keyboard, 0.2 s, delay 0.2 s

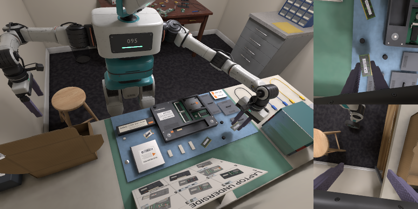R -516 654 493, 0 100 0, 37 0 -93, 128. L 498 691 450, 1 100 0, -57 1 82, 29. Base. Camera 1631, 7 77 63, 100 -9 0

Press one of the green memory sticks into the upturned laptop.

L> a40 r2 w11 q13 x5
